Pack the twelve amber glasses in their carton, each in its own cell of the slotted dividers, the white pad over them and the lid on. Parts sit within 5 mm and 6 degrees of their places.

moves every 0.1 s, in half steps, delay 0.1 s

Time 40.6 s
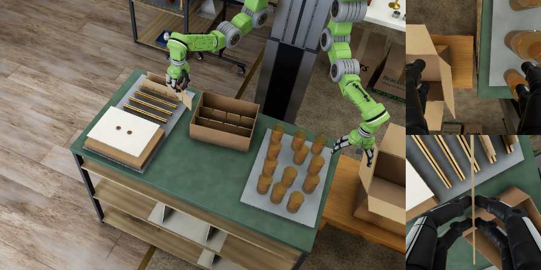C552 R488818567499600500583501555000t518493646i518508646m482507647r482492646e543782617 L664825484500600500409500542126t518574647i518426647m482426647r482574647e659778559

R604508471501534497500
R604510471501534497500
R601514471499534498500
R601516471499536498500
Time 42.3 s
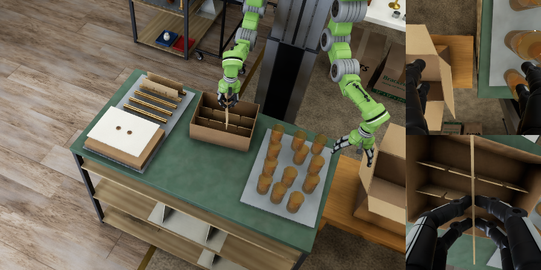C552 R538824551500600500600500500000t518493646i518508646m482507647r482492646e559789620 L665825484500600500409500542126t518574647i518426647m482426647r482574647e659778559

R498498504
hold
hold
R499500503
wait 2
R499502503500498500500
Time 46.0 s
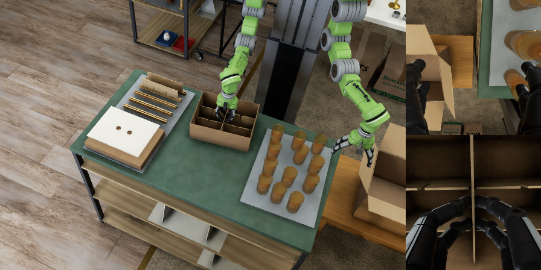C552 R538849552500600500596500472000t518493646i518508646m482508647r482492647e560799624 L665825484500600500409500542126t518574647i518426647m482426647r482574647e659778559

R499510503
R499508503
hold
hold
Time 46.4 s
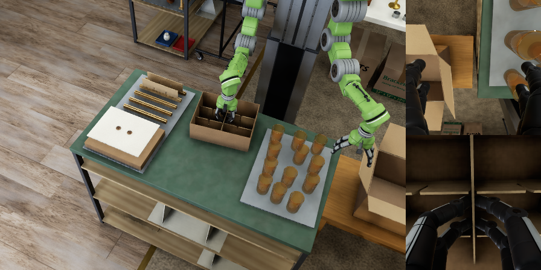C552 R538851552500600500596500472000t518493646i518508646m482508647r482492647e561800625 L665825484500600500409500542126t518574647i518426647m482426647r482574647e659778559

Rt500503499i500495498m500495498r500505498
Rt500501499i500498499m500498499r500502499
R501502502t500499500i500501500m500501500r500499500
Rt500499500i500501500r500499500
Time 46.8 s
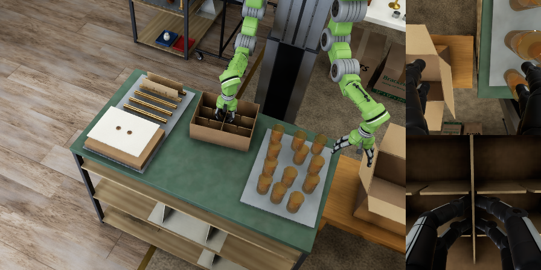C552 R538851552500600500596500472000t518492646i518508646m482508647r482492647e561800625 L665825484500600500409500542126t518574647i518426647m482426647r482574647e659778559

Rt500498500i500502500m500502500r500498500
Rt500497500i500503500m500503500r500497500
Rt500494500i500506500m500507500r500494500
hold
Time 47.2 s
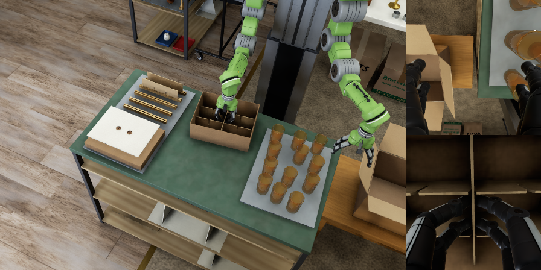C552 R538852552500600500596500472005t518489646i518511646m482510647r482489647e561801625 L665825484500600500409500542126t518574647i518426647m482426647r482574647e659778559

hold
R499498503
hold
hold
R499474503e498504494
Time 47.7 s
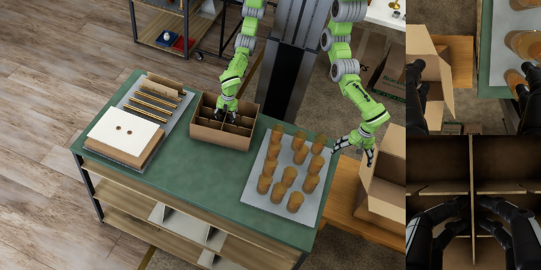C552 R538852552500600500596500472014t518485646i518515646m482516647r482485647e561801625 L665825484500600500409500542126t518574647i518426647m482426647r482574647e659778559

R499448503
R497426502
R490418507500496500500
R468434521500482500500
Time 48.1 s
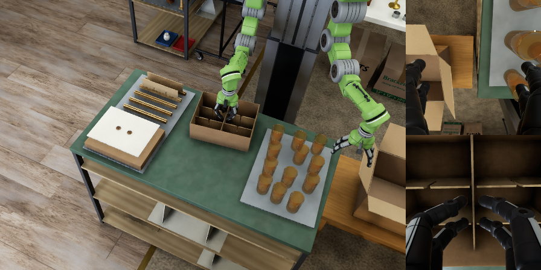C552 R537842552500600500596500472014t518485646i518515646m482516647r482485647e560799623 L664825484500600500409500542126t518574647i518426647m482426647r482574647e659778559

R446458538502468499500
R429478548502464499500
R424490551502462499500
R424494551500462500500
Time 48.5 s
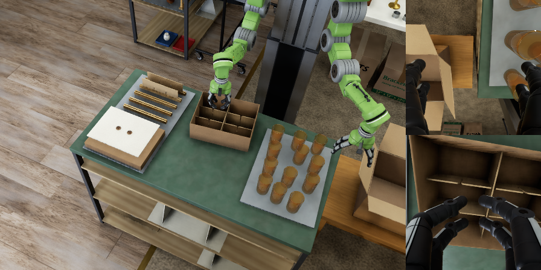C552 R527832558500600499600500492014t518485646i518515646m482516647r482485647e558792626 L665825484500600500409500542126t518574647i518426647m482426647r482574647e659778559

R423496550501462502500
R423498550501462502500
R424500551501462502500
R424502551501462502500
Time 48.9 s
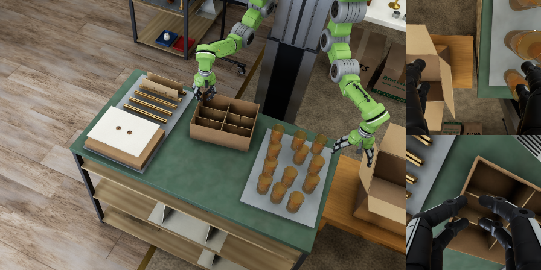C552 R510831569501600500598499521014t518485646i518515646m482516647r482485647e555789628 L664825484500600500409500542126t518574647i518426647m482426647r482574647e659778559

R422504552501462502500
R424506551501462502500
R424508551499462503500
R425512550499462503500
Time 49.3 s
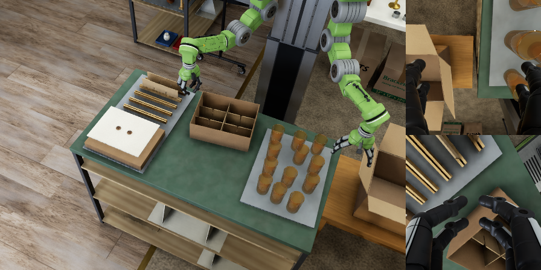C552 R493832580501600500588499548014t518485646i518515646m482516647r482485647e550786628 L664825484500600500409500542126t518574647i518426647m482426647r482574647e659778559

R424514549501462502500
R424514549501462502500
R425516550498462501500
R425518550498462501500
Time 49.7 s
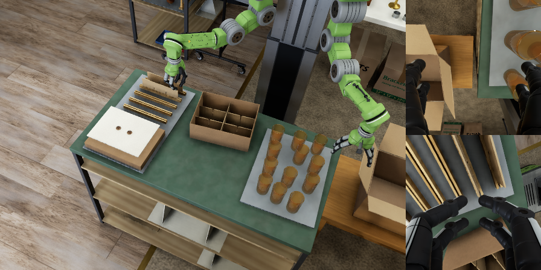C552 R474836592501600500567499574014t518485646i518515646m482516647r482485647e539784628 L664825484500600500409500542126t518574647i518426647m482426647r482574647e659778559

R426516547499462503500
R436514541501468504500
R450510533501474502500
R473504521501486502500
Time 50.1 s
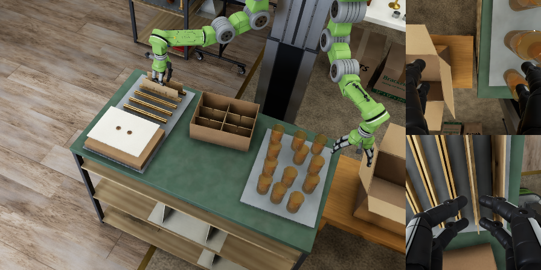C552 R459840602501600500546499589014t518485646i518515646m482516647r482485647e530782628 L664825484500600500409500542126t518574647i518426647m482426647r482574647e659778559

R494500506499496503500
hold
hold
hold
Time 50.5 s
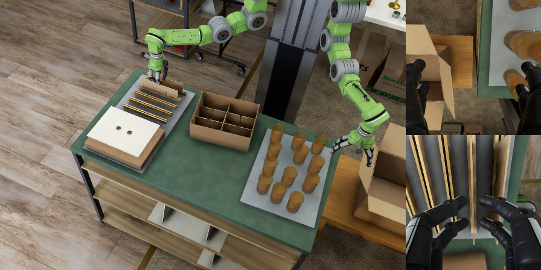C552 R457840603501600500542499591014t518485646i518515646m482516647r482485647e529782628 L664825484500600500409500542126t518574647i518426647m482426647r482574647e659778559

hold
hold
hold
R502498499
hold
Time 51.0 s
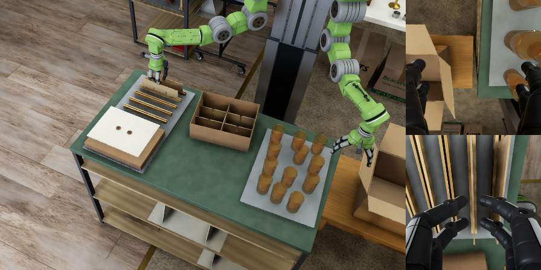C552 R457840603500600500542500591014t518485646i518515646m482516647r482485647e529782628 L664825484500600500409500542126t518574647i518426647m482426647r482574647e659778559

hold
hold
R502516503
R502532503
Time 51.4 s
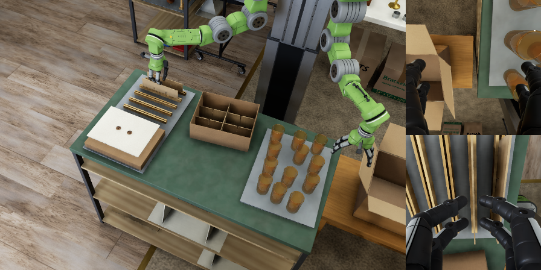C552 R457841603500600500542500591014t518485646i518515646m482516647r482485647e529783628 L664825484500600500409500542126t518574647i518426647m482426647r482574647e659778559

R504534502
R503528501
R501528502
R501526502
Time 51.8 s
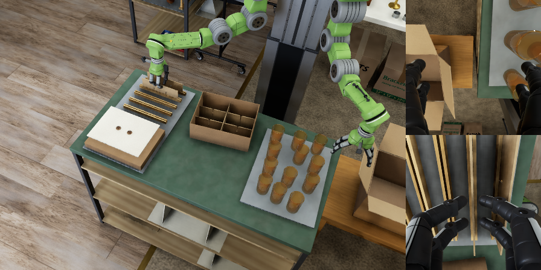C552 R457848603501600500542499591014t518485646i518515646m482516647r482485647e530785628 L664825484500600500409500542126t518574647i518426647m482426647r482574647e659778559

R501514502
R501502502499500503500
hold
hold
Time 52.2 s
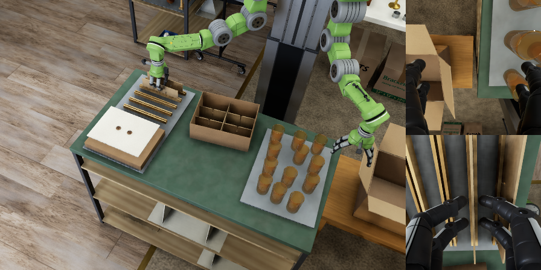C552 R457850603500600500543500591014t518485646i518515646m482516647r482485647e530787628 L664825484500600500409500542126t518574647i518426647m482426647r482574647e659778559

Rt500502500i500498500m500496500r500503500
R501500502t500505500i500495500m500494500r500505500
Rr500505500
Rt500505500i500495500m500494500r500506500
Rt500505500i500495500m500494500r500506500
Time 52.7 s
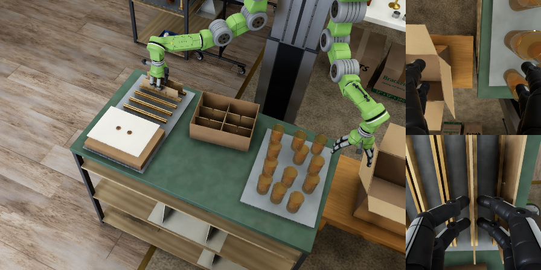C552 R457851603500600500543500591007t518489646i518512647m482511647r482489647e530787628 L664825484500600500409500542126t518574647i518426647m482426647r482574647e659778559

Rt500505500i500495500m500494500r500506500
Rt500502500i500495500m500498499r500501499
Rt500502499i500496498m500494497r500505498
Rt500505497i500493496m500491495r500508496
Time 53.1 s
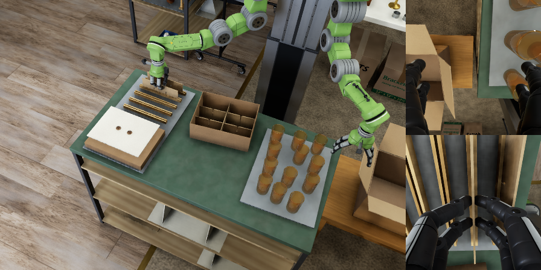C552 R457851603500600500542500591000t518492647i518508647m482508647r482492647e530787628 L664825484500600500409500542126t518574647i518426647m482426647r482574647e659778559

hold
Rm500492497
R501494502t500504498
R501478502
R501458502
R501430502
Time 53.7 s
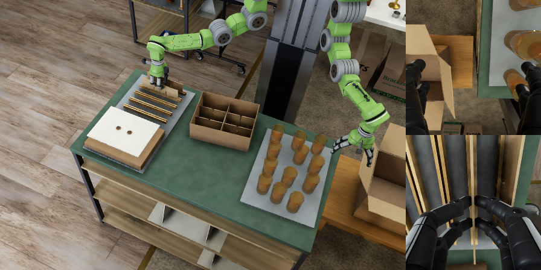C552 R457849603500600500543500591000t518492646i518508646m482507647r482492647e530786628 L664825484500600500409500542126t518574647i518426647m482426647r482574647e659778559

R503408501
R508398497499506498500
R517398493501512497500
R542420477502520499500
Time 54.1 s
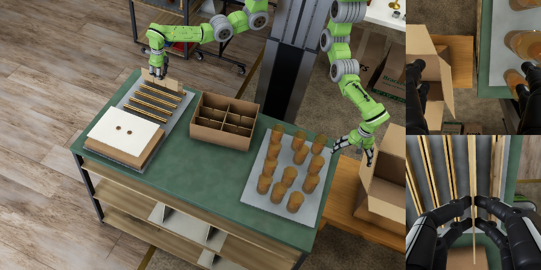C552 R458828602499600499545501589000t518492646i518508646m482507647r482492647e531777628 L664825484500600500409500542126t518574647i518426647m482426647r482574647e659778559

R571450459502528499500
R589474450501530497500e552510494
R597490447501530497500
R599498446501530497500
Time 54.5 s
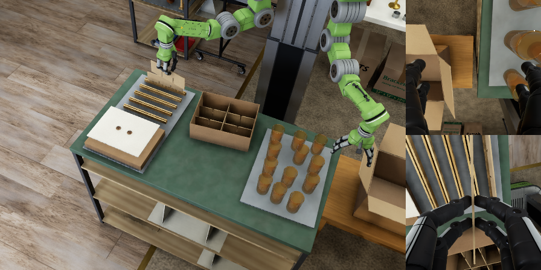C552 R471818595499600500560501580000t518492646i518508646m482507647r482492647e538777628 L664825484500600500409500542126t518574647i518426647m482426647r482574647e659778559

R596500445499530498500
R596504445499530498500
R596504445499530496500
R599504446499532496500
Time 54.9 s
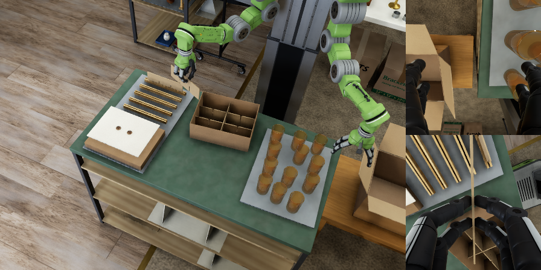C552 R495818581499600500578501562000t518492646i518508646m482507647r482492647e552781628 L664825484500600500409500542126t518574647i518426647m482426647r482574647e659779559

R597506447501532497500
R597508447501530497500
R596508445499530498500
R597510447499530498500e517510493
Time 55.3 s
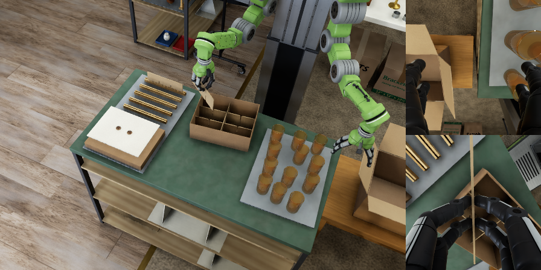C552 R513819571499600500589500545000t518492646i518508646m482507647r482492647e556784628 L664825484500600500409500542126t518574647i518426647m482426647r482574647e659779559

R597512447499530498500e515502490
R597512447499532498500e513502484
R594512446499532498500e513502479
R591512449499528498500e511500473
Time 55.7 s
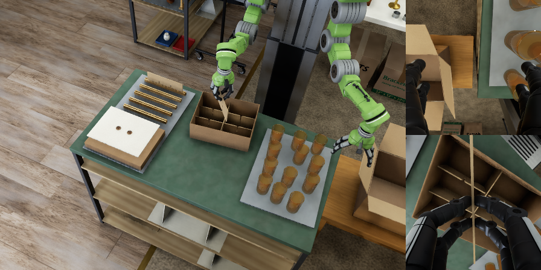C552 R534822559499600501597501523000t518492646i518508646m482507647r482492647e560785626 L664825484500600500409500542126t518574647i518426647m482426647r482574647e658778559

R586512452498526497500e511500473
R569508463498522497500e512500478
R548504475499516498500e508500483
R525502488497508499500e503500491
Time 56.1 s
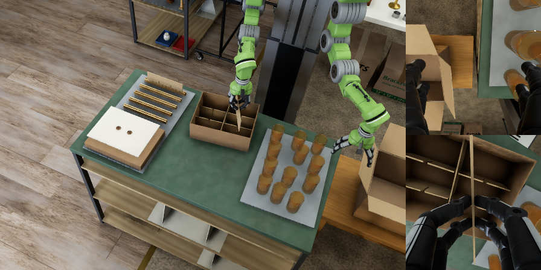C552 R552824548500600501600500504000t518492646i518508646m482507647r482492647e563785621 L665825484500600500409500542126t518574647i518426647m482426647r482574647e659778559

hold
Ri500495498
hold
hold
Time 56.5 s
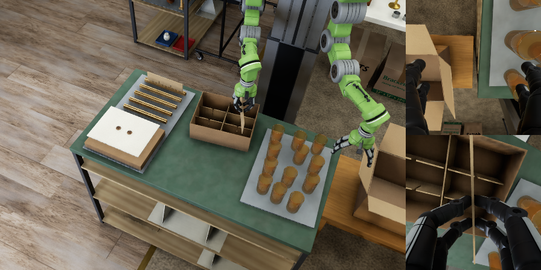C552 R555824546500600500600500500000t518492646i518508646m482507647r482492647e563785620 L665825484500600500409500542126t518574647i518426647m482426647r482574647e659778559

hold
R499500503
R498500504
hold
hold
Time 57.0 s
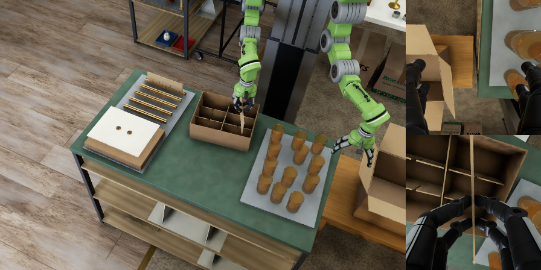C552 R555824546500600500600500500000t518492646i518508646m482507647r482492647e563785620 L665825484500600500409500542126t518574647i518426647m482426647r482574647e659778559

hold
R499500503
R498504504502500499500
R498512504
R499518503500502500500
R499518503500516500500
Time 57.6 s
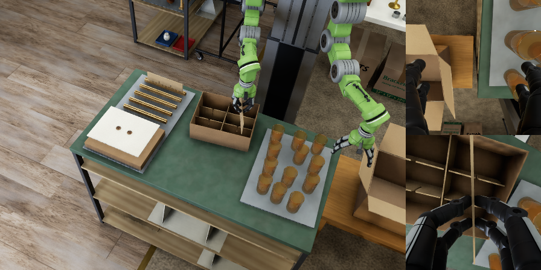C552 R554827547500600501600500500000t518492646i518508646m482507647r482492647e563786620 L665825484500600500409500542126t518574647i518426647m482426647r482574647e659778559

R499518503500530500500
R499518503498536501500
R499518503498534501500
R499520503500522500500
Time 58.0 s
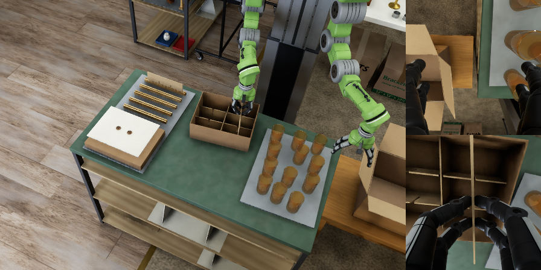C552 R554830547500600500598500482000t518492646i518508646m482507647r482492647e563789620 L665825484500600500409500542126t518574647i518426647m482426647r482574647e659778559

R499522503
R499520503
R499520503
R499524503
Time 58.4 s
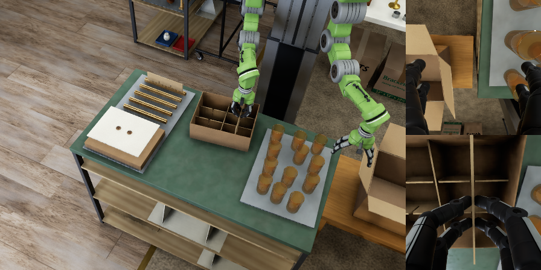C552 R554835547500600501596500472000t518492646i518508646m482507647r482492647e563793621 L665825484500600500409500542126t518574647i518426647m482426647r482574647e659778559

R499530503
R499536503
R499540503
R499538503
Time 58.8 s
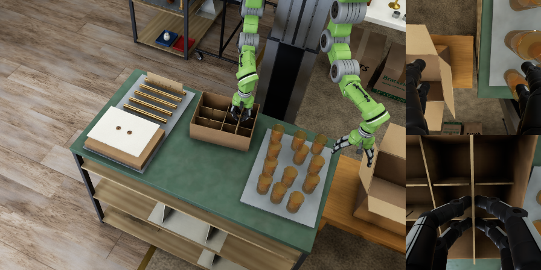C552 R554842547500600501596500472000t518492646i518508646m482507647r482492647e563796621 L665825484500600500409500542126t518574647i518426647m482426647r482574647e659778559

R499536503
R499528503
R499518503
R499512503
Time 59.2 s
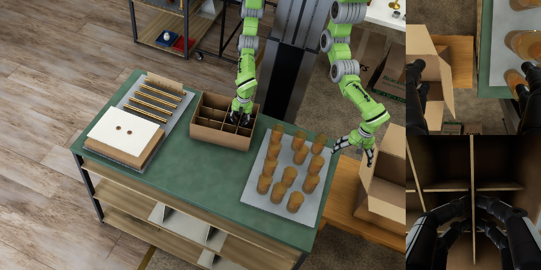C552 R554850547500600501596500472000t518492646i518508646m482507647r482492647e563799622 L665825484500600500409500542126t518574647i518426647m482426647r482574647e659778559

R499508503
R499504503
hold
hold
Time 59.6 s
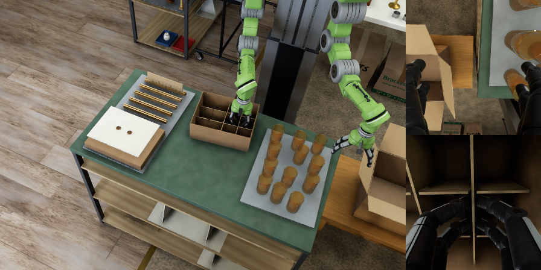C552 R555852547500600500596500472001t519492646i518508647m482508647r482492647e564800622 L665825484500600500409500542126t518574647i518426647m482426647r482574647e659778559

Rt500502499i500497499m500496498r500504498
Rt501500500i500499500m500499500r500501500
Rt500499500i500501500m500501500r500499500
Rt500498500i500502500m500502500r500498500
Rt500498500i500503500m500502500r500498500
Rt500497500i500503500m500503500r500497500
Rt500495500i500505500m500507500r500494500
hold
Rt500497500i500504500
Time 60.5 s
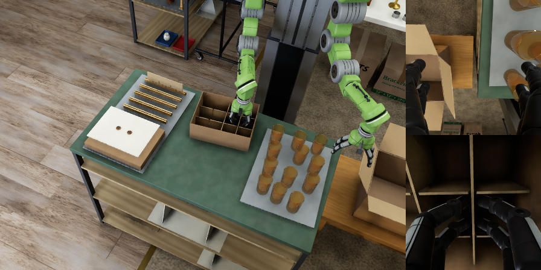C552 R555852547500600501596500472008t519488646i518512647m482511647r482488647e563800622 L665825484500600500409500542126t518574647i518426647m482426647r482574647e659778559

Ri500502500
Rm500500499
hold
hold
R499476503
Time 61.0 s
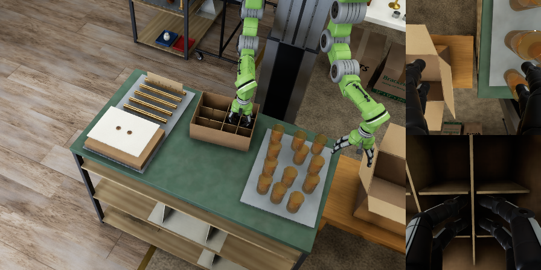C552 R555852547500600501596500472014t519485646i518515647m482515646r482484647e563800622 L665825484500600500409500542126t518574647i518426647m482426647r482574647e659778559

R499452503
R499434503
R493424504500498500500
R467434515500486500500
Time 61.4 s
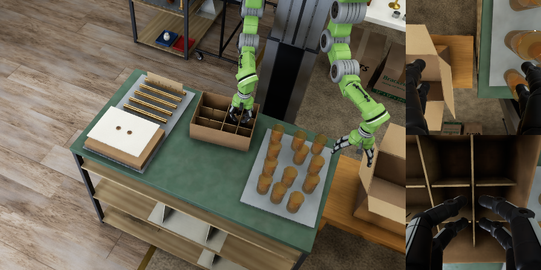C552 R554841547500600500596500472014t519485646i518515647m482515646r482484647e563797622 L665825484500600500409500542126t518574647i518426647m482426647r482574647e659778559

R439452527502474499500
R418472536502468499500
R407488541500466500500
R403496541501464502500
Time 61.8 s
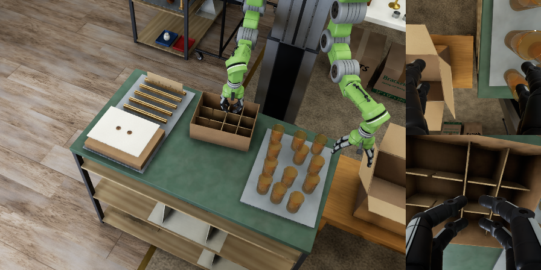C552 R540832552501600500600499492014t519485646i518515647m482515646r482484647e561790623 L665825484500600500409500542126t518574647i518426647m482426647r482574647e659778559

R401496542501464502500
R405496545501464502500
R406498546501464502500
R408500552501464502500
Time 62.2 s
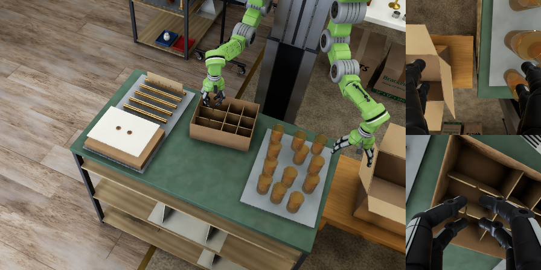C552 R517831563501600500597499522014t519485646i518515647m482515646r482484647e556786626 L665825484500600500409500542126t518574647i518426647m482426647r482574647e659778559

R410502556499464503500
R413504561499464503500
R415506564501464502500
R419508566501464502500
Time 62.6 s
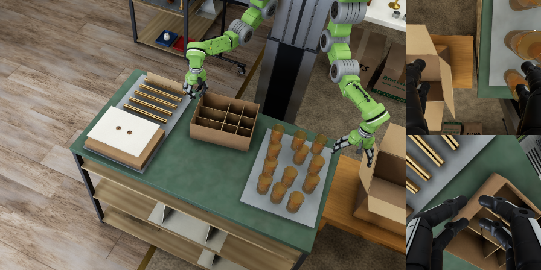C552 R498832575501600500588499548014t519485646i518515647m482515646r482484647e552784628 L664825484500600500409500542126t518574647i518426647m482426647r482574647e659778559

R423510571501464502500
R429514574501466502500
R431514577499466503500
R434516581498464501500
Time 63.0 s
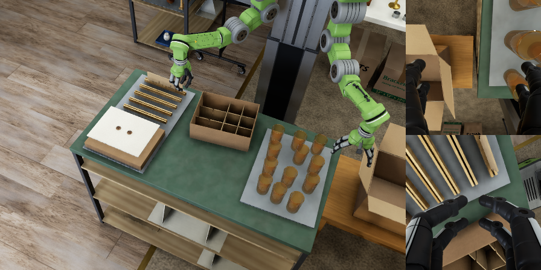C552 R481835591501600500572500569014t519485646i518515647m482515646r482484647e547783630 L664825484500600500409500542126t518574647i518426647m482426647r482574647e659778559

R435518582501464502500
R438518583501464502500
R441516578501466502500
R451512564501472502500
